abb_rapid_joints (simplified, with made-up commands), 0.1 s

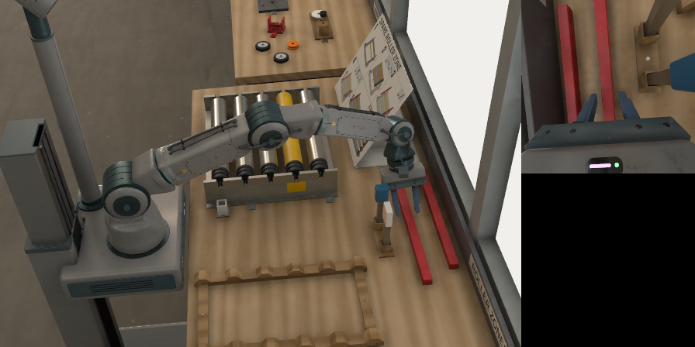R joints -6 65 7 49 -30 66 112, 773 25 33, 11 -34 -93, -99 1 -12, 40. Torso joints 514. Base. Camera 392 -1305 1367, 0 75 -66, 100 -6 -7
MoveAbsJ [-5.5,64.6,7.1,48.7,-29.8,66.4,112.0], v10, fine, tool0;
g_MoveTo 40.5;
Set_torso [513.7];
Set_base [0.0,0.0,0.0];

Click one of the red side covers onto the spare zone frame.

MoveAbsJ [-5.2,65.7,6.9,48.5,-29.9,65.4,111.9], v100, fine, tool0;
Set_base [0.1,0.0,0.0];
